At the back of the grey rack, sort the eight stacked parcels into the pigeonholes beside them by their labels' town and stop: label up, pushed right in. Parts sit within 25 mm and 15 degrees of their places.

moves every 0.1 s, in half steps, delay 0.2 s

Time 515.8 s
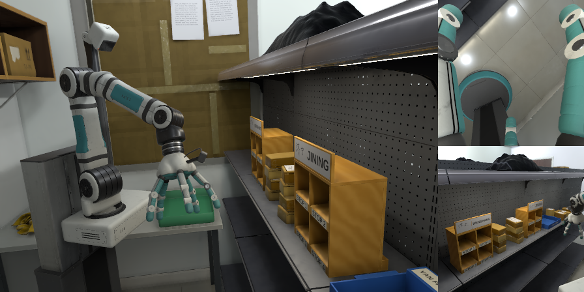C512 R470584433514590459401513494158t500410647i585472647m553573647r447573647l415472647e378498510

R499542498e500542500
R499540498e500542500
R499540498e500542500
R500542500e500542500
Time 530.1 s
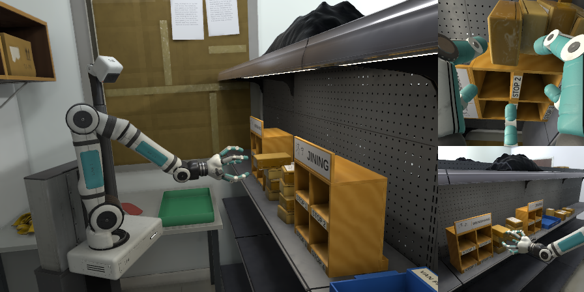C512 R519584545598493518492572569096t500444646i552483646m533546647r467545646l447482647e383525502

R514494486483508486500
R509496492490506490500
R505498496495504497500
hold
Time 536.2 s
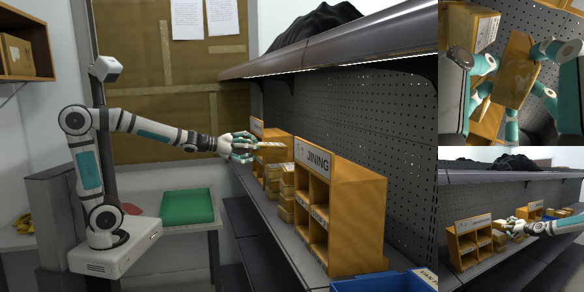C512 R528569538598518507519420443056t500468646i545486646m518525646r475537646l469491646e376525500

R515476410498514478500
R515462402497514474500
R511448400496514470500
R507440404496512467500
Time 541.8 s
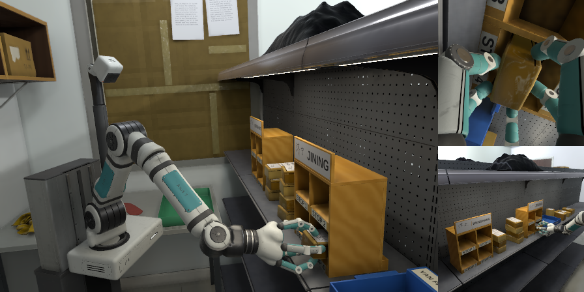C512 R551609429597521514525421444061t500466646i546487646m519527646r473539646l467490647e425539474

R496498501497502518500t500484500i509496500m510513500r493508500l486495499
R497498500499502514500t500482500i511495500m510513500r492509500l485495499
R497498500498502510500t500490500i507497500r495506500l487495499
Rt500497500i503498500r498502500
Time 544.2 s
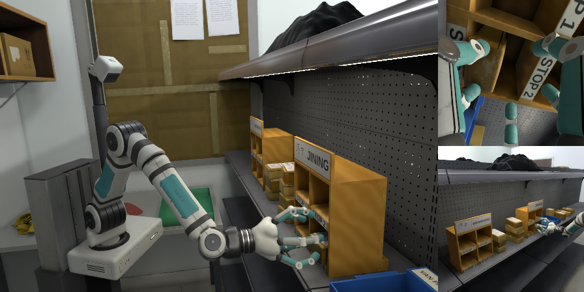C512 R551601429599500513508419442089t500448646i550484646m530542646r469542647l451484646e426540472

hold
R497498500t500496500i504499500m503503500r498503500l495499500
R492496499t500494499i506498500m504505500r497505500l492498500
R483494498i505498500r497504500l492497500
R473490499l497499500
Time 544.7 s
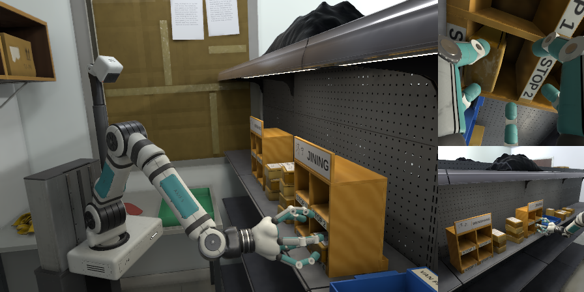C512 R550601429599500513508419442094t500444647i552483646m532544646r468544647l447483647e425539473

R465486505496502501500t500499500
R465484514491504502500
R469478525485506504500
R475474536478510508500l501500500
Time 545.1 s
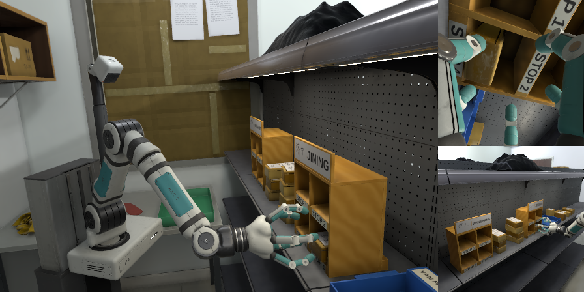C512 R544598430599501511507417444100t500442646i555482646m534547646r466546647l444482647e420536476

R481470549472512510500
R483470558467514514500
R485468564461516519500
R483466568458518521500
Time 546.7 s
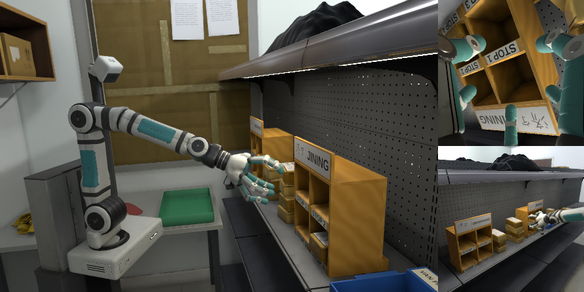C512 R534579468587543477547412511100t500441646i555482646m534547646r466547647l445482647e384525505

R497492513497498505500
R497490513497498505500
R497490513495498507500
R497492513495498507500
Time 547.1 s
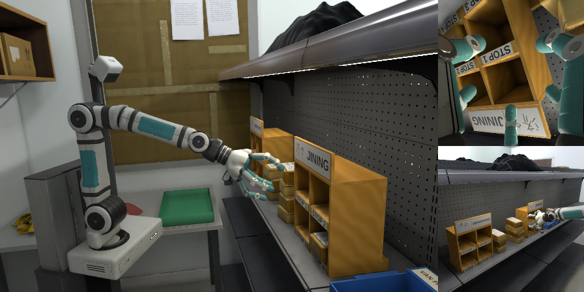C512 R534577471585547477551415514100t500441646i555482646m534547646r466547647l445482647e383525505

R501486520495496512500
R507472546489486527500
R515464568485476538500
R523466572486472540500
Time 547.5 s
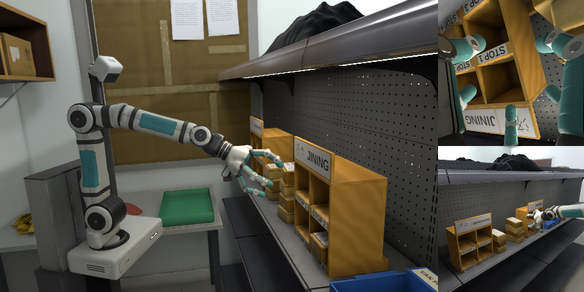C512 R534575476581554477558421520100t500441646i555482646m534547646r466547647l445482647e385525504

R526474564490472539500
R529484551494472533500
R529494541496474529500
R524502532499480524500
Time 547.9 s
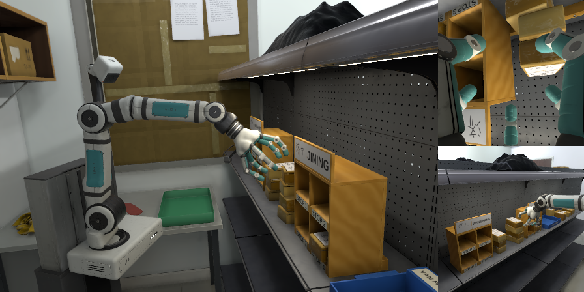C512 R539569491566574486572443540100t500441646i555482646m534547646r466547647l445482647e398525504

R519504523500484518500
R513504515500488513500
R506504511502492509500
R502502506501496504500
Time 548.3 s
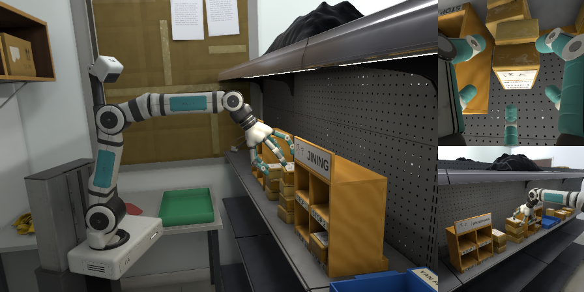C512 R545570498554584494574456552100t500441646i555482646m534547646r466547647l445482647e410527504

R500500500501498502500
hold
hold
hold
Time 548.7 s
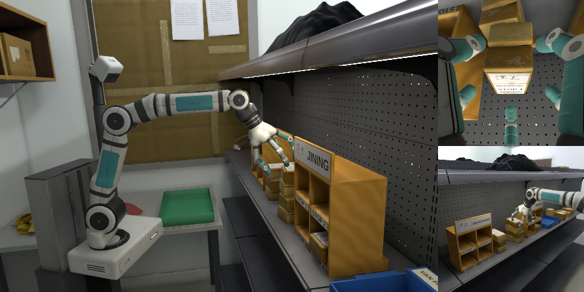C512 R545571500551586496573458554100t500441646i555482646m534547646r466547647l445482647e412528503

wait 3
R497498497
hold
hold
R497502497
R502506496500498500500
R506512495
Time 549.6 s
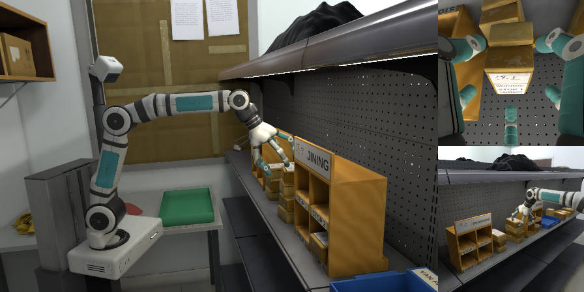C512 R546571499552586496573458553100t500441646i555482646m534547646r466547647l445482647e412528503

R509518492500496500500t500502500i498501500m499498500r501499500l502501500
R512524493t500506500i495502500m497496500r503496500l505502500
R515524496t500509500i492503500m495493500r505493500l508503500
R512522498t500510500i490503500m494491500r506491500l510503500
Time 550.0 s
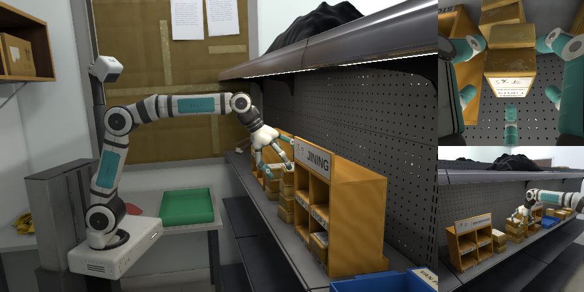C512 R548575498551586498572458555099t500442646i554482646m534546646r466546647l446482647e414529503

R509520498t500511500i489504500m493491500r507490500l511503500
R506514498t500511500i489504500m493491500r507490500l511504500
R503506497t500511500i489504500m500501500r507490500l508503500
Rt500505500i496501500m499499500r501499499l502501499
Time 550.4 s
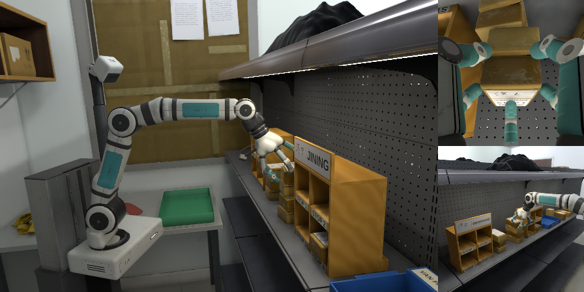C512 R551580498552586498572458555076t500455646i543486646m528538646r473537647l456485647e417529503

R499504498t500500499i498500499m495495499r504495498l506503498
Rt500500499i497501498m493492498r505493497l508504497
Rt500500499
Rm493493498r505492498l509504498
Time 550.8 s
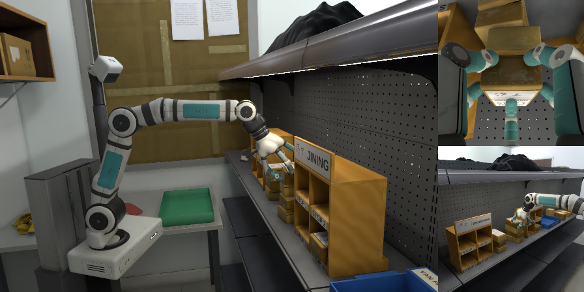C512 R552580498552585497572458555069t500462645i535489645m528536647r475535646l458485646e417530503

Rt500502500i497501500m492492498r506492498l510505498
Rt500502499i497501499m491491497r506491497l511506497
Rt500503499i496501499m490490497r507491497l512506497
Rt500503499i496501498m489489496r507490497l513507496
Rt500503499i495502498m489488496r507490497l514508496
Rt500503499i495502498m488488496r507490497l515508496
hold
Rt500501500
Rr507491497
hold
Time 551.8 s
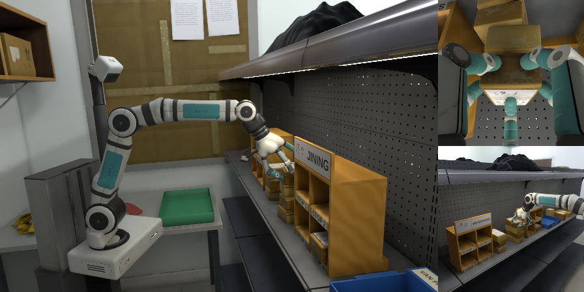C512 R552580498552585498572457555061t500468644i531489644m528534646r477531645l459483647e417530503

hold
R493500498
R490492498
R485478497
R476460496498502501500
R464452494497508497500
R451456497496514495500r504495499l514509495
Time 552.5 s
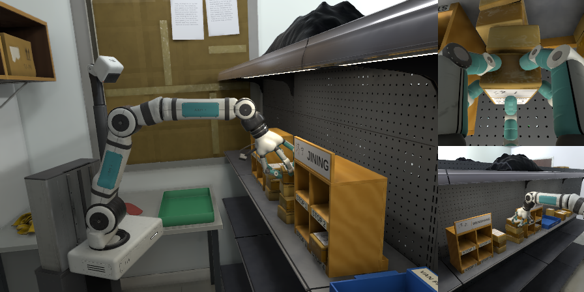C512 R549576498552586497572458555059t500468644i530489644m528534647r479528644l459483647e415529503

R434466510498516494500r503496499
R423478529498514494500
R415488551499508493500
R415496567501504494500
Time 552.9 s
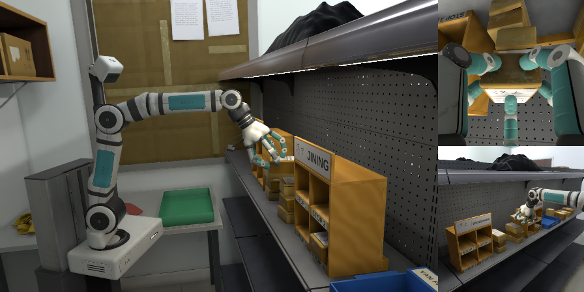C512 R534568502555583489576456548058t500468644i530489643m528534647r480527644l459483647e400526504

R418498577502498496500m489488495
R425500585503494497500l515508495
R429500590503490497500
R434502593503486500500
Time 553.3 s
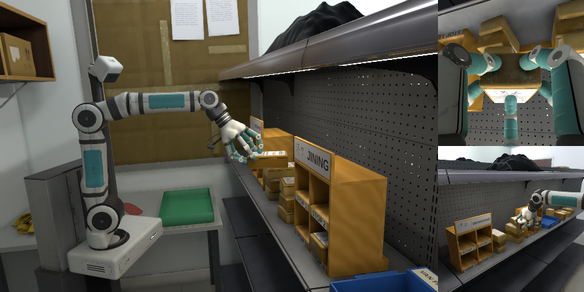C512 R519568517558581490574453548058t500468644i530489643m528534647r480527644l459483647e383525503

R441502595503484500500
R447504600501484502500
R457504602501484502500
R468504606500484503500
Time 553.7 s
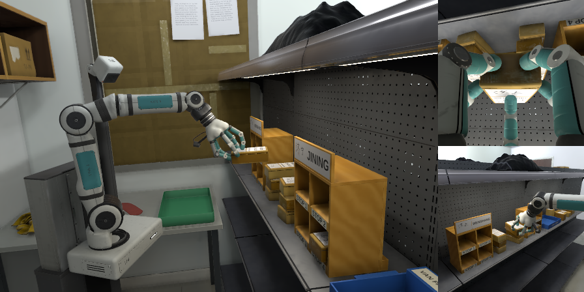C512 R506569539559581497569452555058t500468644i530489643m528534647r480527644l460483647e377525499

R476506610498486501500m490488495
R483510612498488501500i495502499
R486512612498492501500
R486512609498494501500
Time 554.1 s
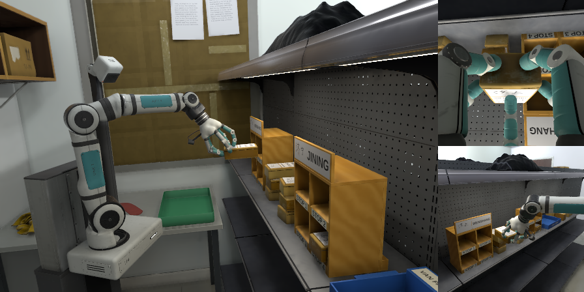C512 R501571563558582502563454562058t500468644i530489644m529534647r480527644l460483647e383525501

R485512611
R484510606503496500500r502497500
R487506598503494497500
R493502583503494495500
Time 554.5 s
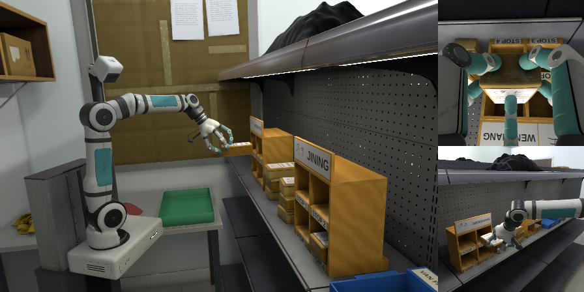C512 R498574590557582503561455565058t500467644i530488644m529534647r480527644l460483647e393525510

R501500561504494492500
R506500542504494492500
R505498522l515508495
R503498510502496499500
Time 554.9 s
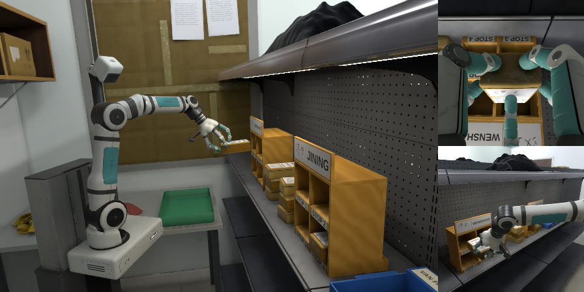C512 R498575603561579507557451566058t500467644i530488644m529534647r480527644l460483647e398526517

R501496502502498499500
hold
hold
R499498498
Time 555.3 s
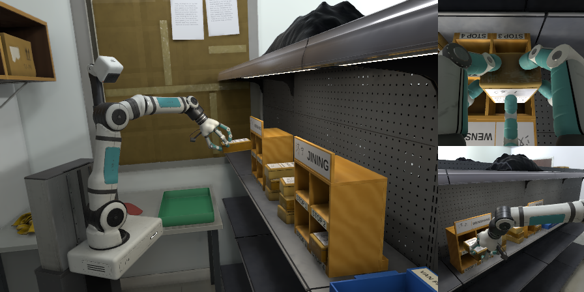C512 R499575604561579508556451567058t500467644i530488644m529534647r480527644l460483647e398526518

hold
Rl515507495
hold
R500498497m489488495
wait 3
R506496498
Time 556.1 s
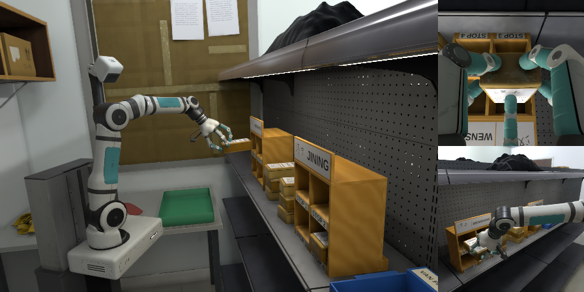C512 R499575604561579508556451567058t500467644i530488644m529533647r480527644l460482647e399526518

R516496500503498500500r501497500
R533500502
R545504502502498499500m490488495
R555506504502498496500
R556506506502500493500
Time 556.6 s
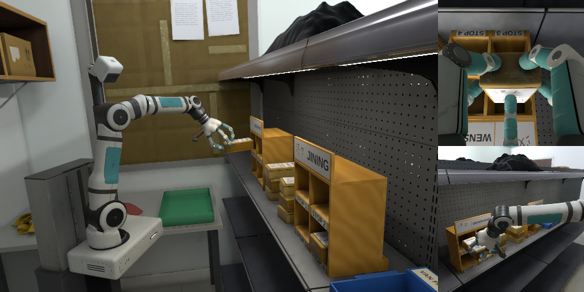C512 R506575605560579509555450567058t500467644i530488644m529533647r480526644l460482647e402527521

R553506505502500493500
R549506503501500494500
R540506501
R530506502500500497500i496502499m492491497r501498500l511506497
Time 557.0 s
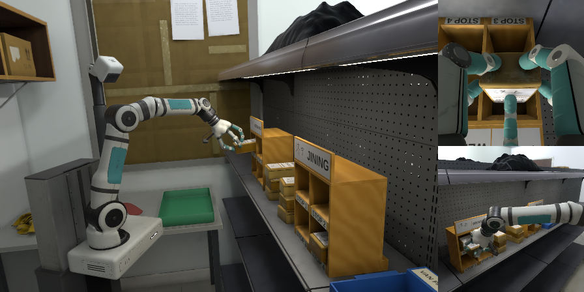C512 R517577606563577510553447566058t500467644i530488644m529533647r480526644l460482647e408530525

R518506500i499501500m497497499r500499500l504502499
R508502501t500499500i501500500m500501500r500501500l499500500
R502500499r499501500
Rt500498500m500501500
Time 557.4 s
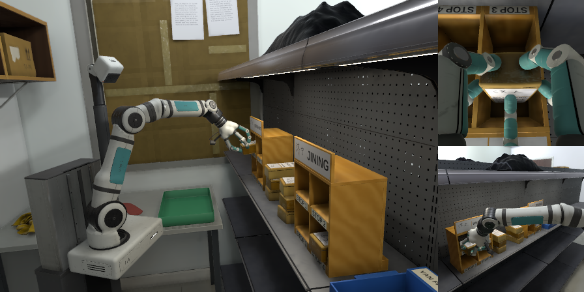C512 R523579607564576510553447566058t500467644i530488644m529534647r480526644l459482647e411531528

Ri502499500m500501500r499501500l499500500
R496498498t500497500i504499500m502502499r498503500l498499499
R487498497500500497500t500491501i510497501m503506499r493509501l493499499
R478498495t500486502i514497502m503508500r491512502l491500500
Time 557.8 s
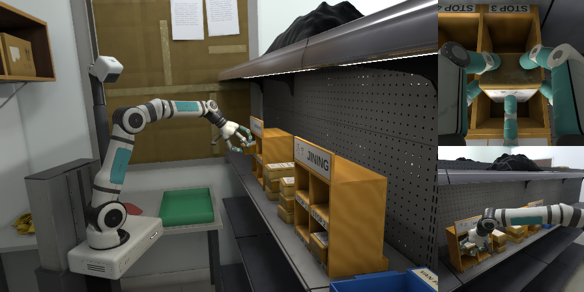C512 R523579607564576510553447566062t500465644i532488644m530536647r479528644l457481647e411531528

R461498493501502494500t500486502i514497502m502508500r492512502l491501500
R447498492500504490500t500490501i510498501l495501500
R436502491t500495501i506499501m499501500l499501500
R436510491499500496500l501501500
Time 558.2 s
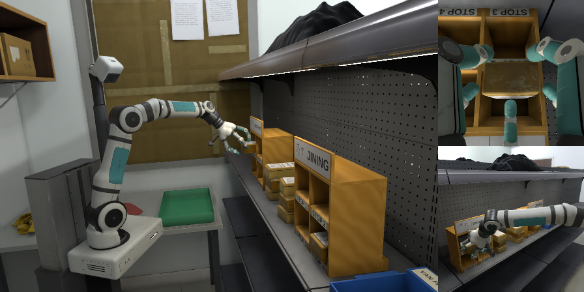C512 R517579606567574510551445566087t500451646i546484646m533543647r471540646l448482647e405529524

R452524492m498499500l502502500
R472534494
R497536497m499499500l501501500
R518532500
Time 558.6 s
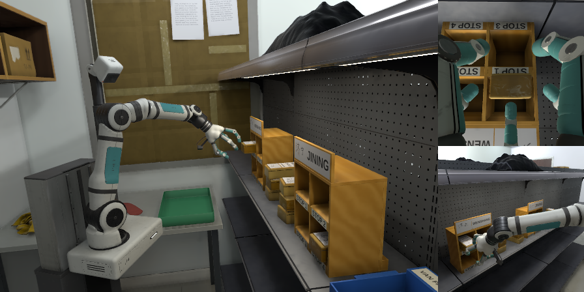C512 R506583605569571509550443566090t500447647i550484647m532544647r469542646l449483647e400527519

R535518502
R547504503
R547500503
R542498504r499501501
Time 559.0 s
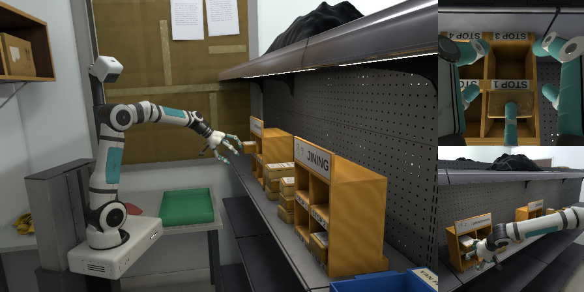C512 R512588606569572509550444566089t500447647i550484647m531543647r470542646l449484647e404528523

R530498502
R518498500
Rr499501500
hold
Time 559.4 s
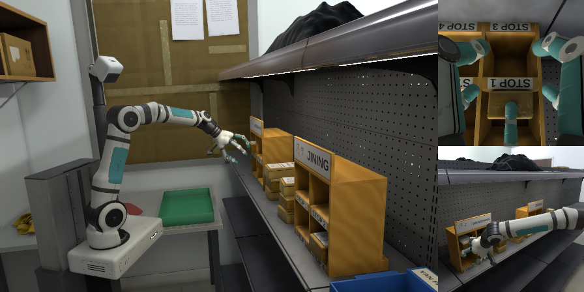C512 R519588606569572509550444566090t500447647i550484647m531543647r469542647l449484647e408530526

R499498498
hold
R497498497t500498500i502499500m501501500r499501500l499500500
R493496498r499502500l499499500
R486494496t500498500
